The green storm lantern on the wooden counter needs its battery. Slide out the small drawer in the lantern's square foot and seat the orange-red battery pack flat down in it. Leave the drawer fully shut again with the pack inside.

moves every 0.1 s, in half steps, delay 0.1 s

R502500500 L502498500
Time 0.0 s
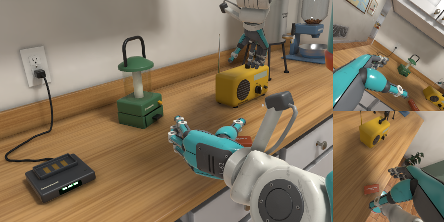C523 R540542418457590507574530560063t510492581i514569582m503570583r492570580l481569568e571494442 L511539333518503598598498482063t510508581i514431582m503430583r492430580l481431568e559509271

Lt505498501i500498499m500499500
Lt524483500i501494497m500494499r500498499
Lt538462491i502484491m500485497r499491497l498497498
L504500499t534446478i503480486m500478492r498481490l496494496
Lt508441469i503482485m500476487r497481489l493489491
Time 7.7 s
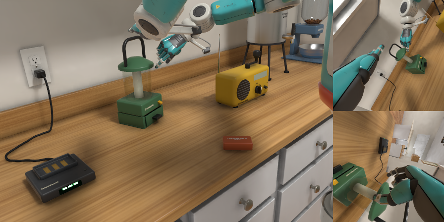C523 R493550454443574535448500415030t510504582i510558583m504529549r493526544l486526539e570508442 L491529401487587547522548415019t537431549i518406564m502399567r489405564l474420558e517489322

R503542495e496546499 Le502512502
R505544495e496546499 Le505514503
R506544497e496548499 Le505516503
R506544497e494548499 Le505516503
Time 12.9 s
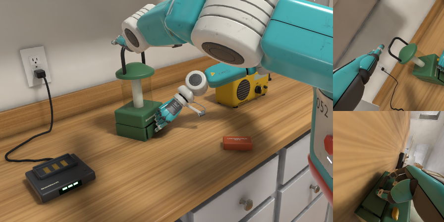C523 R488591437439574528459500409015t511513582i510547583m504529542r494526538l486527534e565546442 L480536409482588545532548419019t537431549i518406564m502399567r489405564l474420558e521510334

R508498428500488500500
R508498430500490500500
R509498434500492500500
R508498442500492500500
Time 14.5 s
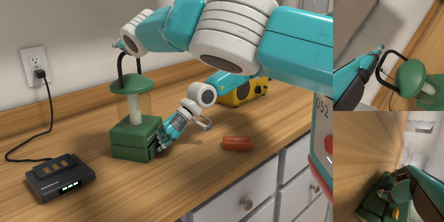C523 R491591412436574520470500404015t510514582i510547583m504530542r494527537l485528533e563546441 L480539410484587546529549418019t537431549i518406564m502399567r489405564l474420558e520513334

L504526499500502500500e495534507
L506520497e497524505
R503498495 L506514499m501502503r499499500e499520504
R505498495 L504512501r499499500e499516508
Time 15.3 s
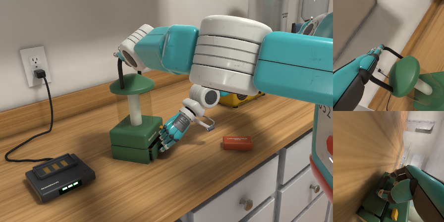C523 R493591411436574520470500404015t510513582i510547583m504530542r494527537l485528533e564546441 L480543410484586548527551418023t537431549i518401558m503396564r488400559l473420558e518519334

R546500482 Li499508510r500505507l501498497
R544498482 Li499509510m500504505r500506507
R540498483 Li499509511r500506507
R532498486 Li499510511m501505506r500506506l500499497
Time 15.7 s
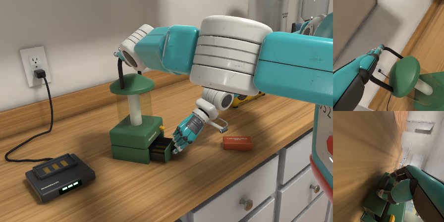C523 R501591408436574520470500405015t509513582i509547583m504530542r494528537l485528533e569544443 L480543410484586548527551418022t537431549i518401559m503396564r488402561l474419557e518519334

R525498490 Li498511512m501505506r500505506l499499497
R517498493 Lm501505507l499499496
R511498496 Li498512513m501506507l499498496
Li498513513m501506507l500499498
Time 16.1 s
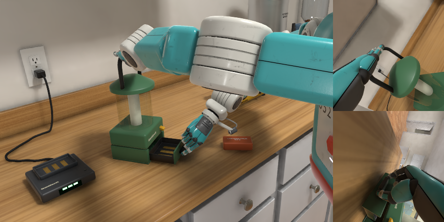C523 R506591406436574520470500405016t509513582i509547583m504530542r494528537l485528533e572543443 L480543410484586548527551418022t537431549i519402559m503397565r489404564l474418556e518519334

R508498497 Li498514514m500507507r499505505l500501502
Li497514514l500501502
Li497515514m500506506l500501502
Lm501505506r499503502
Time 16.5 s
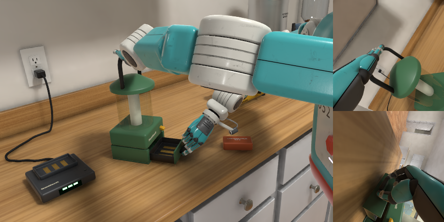C523 R506591406436574520470500404016t508513582i509546583m504530542r494528537l485528533e573543443 L480543410483586549527551419020t537431549i519403560m503399567r488406566l474418555e518519334

R506498497t502516496i503485496 Li497514514m501506506
R504498497t500501500i500500501e504506499 Li497515514m501505506r500501501
Rt500498500i500502500e504508497
R502498498t500496500i500504500 Li497516515r500499500
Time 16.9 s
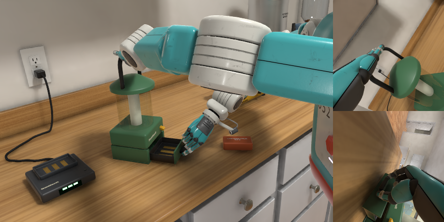C523 R506591406436574520470500404017t508511582i510547583m504530542r494528537l485528533e573543443 L480543410483586549527552419021t537431549i518402560m503398567r488408567l474418556e518519334

R500496500t500500499i500500499 Li497516515m501506506
R502492500t500499500i500502500 Li497517515m502506507
R510486496502498498500t501490499i500512499m500499503r500500502l500499502 Lm502506507r500501501
R517480491506492497500t501481499i500520499m500499505r500499502 Li497518516m502507508
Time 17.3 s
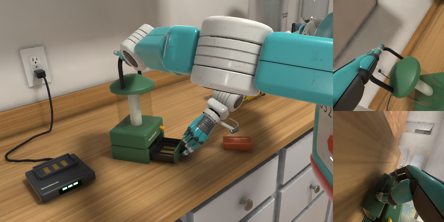C523 R506591406436574520470500404020t508509582i509549583m504530542r494528537l485528533e573543443 L480543410484586549527551418021t537431549i518403560m502398566r488405565l474418556e518520334

R524480486511484494500t502484499m500499505r500498503l500499503
R529482481518476489500t502491499m500500504r500499504l501498502 Li496519516m502509509
R531486480522470484500t501499500l501499504 Li496520516
R529490481522464484500r500500503 Lr501500501
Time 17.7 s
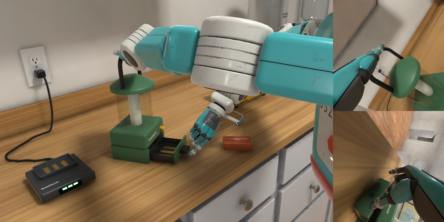C523 R511587403437575519481509402047t509492581i509569582m504529547r494526540l485526536e573538444 L480543410484586549527551419021t537431549i518403561m502397565r488405565l474418556e518520334

R528492483519460483500m500500501l500500501 Li496520517m502507507
R524492488515458483500l500500501 Li496522517m502507507r501501501
R519494493511456484500 Li496522517r500501501
R518494499508456486500 Lm502506506r500502502
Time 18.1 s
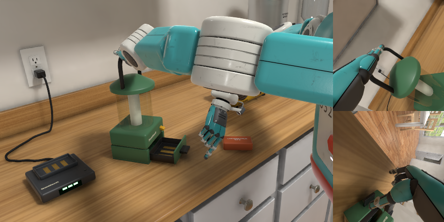C523 R517585399442580514510524403047t510492581i509569582m504529549r494526543l486526539e571537444 L480543410484586549527551419020t537431549i518403561m502400568r488403562l474418556e518520334

R517496505504456487500 Lr501502503
R516496511502454487500 Li496521516
R517496515498454488500 Lr501503503
R519496519496452489500 Lm503505505
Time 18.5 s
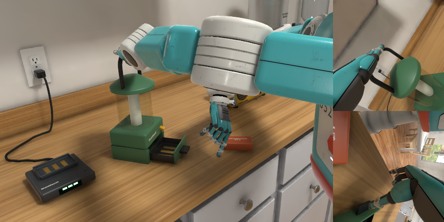C523 R520584400448586499543525413046t510492581i509569582m504529549r494526543l486526539e570538444 L480543410484586549527551419020t537431549i518404561m502400568r488403563l474418556e518520334

R524498524496450489500 Lr501502501
R525498528494450489500 Li495522517r500502501
R528498532492450489500 Lr500502501
R530500535492450489500 Lr500501501
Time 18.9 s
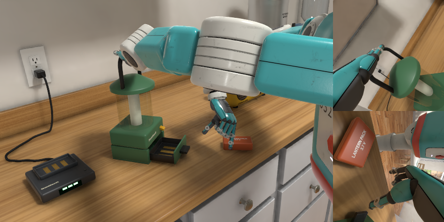C523 R525584404460589479572517433046t510493581i509569582m504529549r494526543l486526539e569538444 L480543410484586549527552419020t537431549i519403561m503399567r489406565l474418556e518520334

R535500541492450489500 Lr500499500
R538500542492450489500
R537498540494454489500
R535498537494458491500
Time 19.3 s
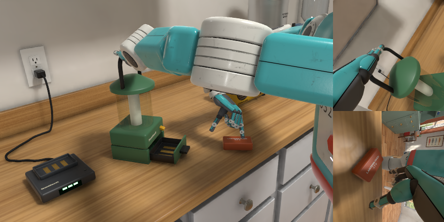C523 R533584412478590462592507463046t510493581i509569582m504529549r494526543l486526539e569538444 L480543410484586549527552419020t537431549i518403561m503399567r489405565l474418556e518520334

R529500529495468493500 Lr500499500
R522500521497478494500
R512500512500488498500 Lm503506507
Li495522517r499500500
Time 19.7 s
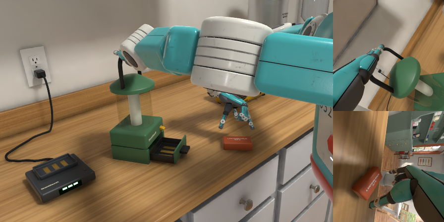C523 R539583418493589455599501486046t510493581i509569582m504529549r494526543l486526539e570537444 L480543410484586549527552419020t537431549i518403561m503399568r488403563l474418556e518520334

Lm503506507r500501501
Lm503506507
Li495520516
Lm503507508r500501502
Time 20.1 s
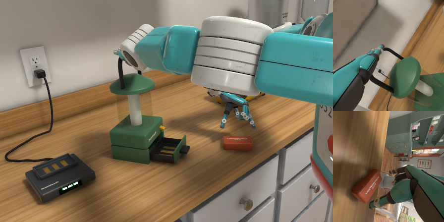C523 R540584419494589455599501488046t510493581i509569582m504529549r494526543l486526539e570537444 L480543410484586549527552419021t537431549i518403561m503397565r488403563l474418556e518520334

Lr500502502
R500500500 Li495521517
R498502502 Li495519516m503508508
R496502503
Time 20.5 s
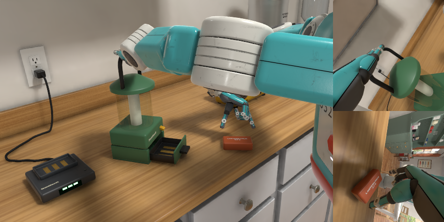C523 R540584419494589455599501488046t510493581i509569582m504529549r494526543l486526539e570537444 L480543410484586549527552419021t537431549i518403561m503397565r488405565l474418556e518520334

R498500500 Li495520517r500501501
Lm503508508
hold
hold
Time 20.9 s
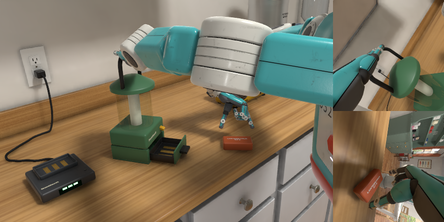C523 R539584419494589455599501488046t510493581i509569582m504529549r494526543l486526539e570537444 L480543410484586549527551419021t537431549i518403560m503399567r488405565l474418556e518520334

Rt500499500i501502500m500500501 Li495521517
Rt500494498i502507497m499503510r500500505l500500501 Lr501501501
Rt500488494i503513493m498521525r499508522l500500511 Li495522518
Rt500486491i503515491m499541525r497535532l497517528
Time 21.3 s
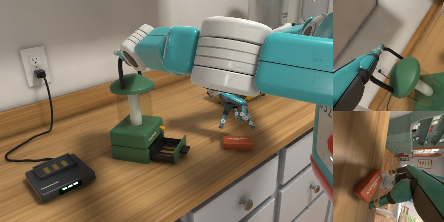C523 R539584419494589455599501488048t510491581i510570581m504529551r494526544l486526540e570537444 L480543410484586549527552419021t537431549i518403561m503399567r488406565l474418556e518520334

Rt499488491i502511492m499550513r498554523l494545523
Rt500493493i502509492m500542498r499551505l493556503
Ri501506494r500529494l494541489
Ri501504495r501513493l499519486 Lm502507508
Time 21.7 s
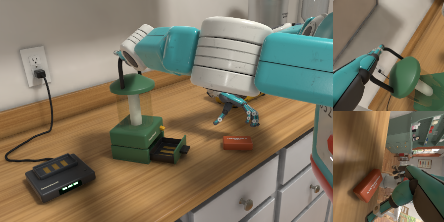C523 R539584419494589455599501488063t509476572i513583575m502579575r491574576l480564568e570537444 L480543410484586549527552419021t537431549i518403561m503399567r489406565l474418556e518520334

Ri500502496r500506496 Lr499500500
Ri500502497r500504497
Lm502508509r499499500
R500502500t500503503i500494504m500494504r500495504l501496505 Li495521517r500499499
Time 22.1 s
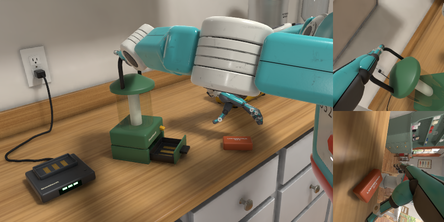C523 R539584419494589455599501488063t510475570i514587571m503588571r492587569l479583554e570537444 L480543410484586549527552419021t537431549i518403561m503397565r488406565l474418556e518520334

R501506496t500504504i500494504r500495504 Lm503509509
R501514492i500494504m500494504l501496505 Lr501500500
R500524488t500503502i500495503m500495503r500495503l501496504 Lm502509508r501501501
R500532486500498500500i500496503m500496503r500495503
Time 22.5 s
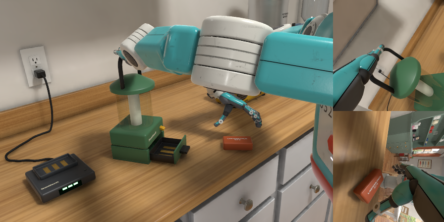C523 R539585419494589455599501488063t510479573i514581574m503582575r492583572l480579559e570538444 L480543410484586549527552419020t537431549i518404562m503399568r488403563l474418556e518520334

R502530487t500502501m500497502r500496503
R501526492t500502502 Lm502508506
R501518496t500502502
R500510498t500502502 Lm503506506r501502502
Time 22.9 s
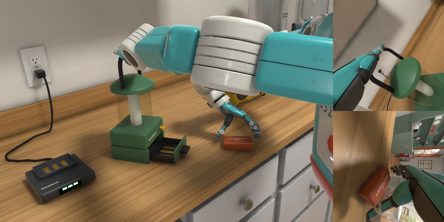C523 R539591416494589455599501488063t510481575i514578577m503578578r492579575l481577562e568542443 L480543410484586549527552419019t537431549i518403562m503401569r488403563l474418556e518520334

Ri500499500
Rt500506502i500496502m500497501
Rt501500500i500499501m500499501r500499501l500498501 Lr500502502
Rt500511505i500490505m500489505r500488505l500490507 Lm502506505r500503502
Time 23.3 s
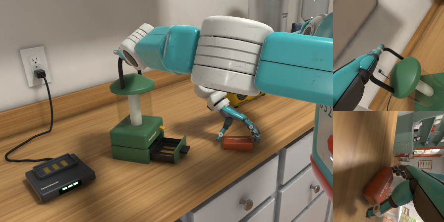C523 R539593416494589455599501488063t510484577i513576578m503578578r492578576l481576562e568543443 L480543410484586549527552419019t537431549i518403562m503401569r488403563l474418556e518520334

Ri500490504m500489504l500490507 Lm502505505r500502501
Ri500490503m500489503r500489503l501491506 Lr501502501
Rt500496498i500501500m500502500r500497501l501497502 Lr501501500
Rt501507502i500498501m500501500 Lm502505505r501501500
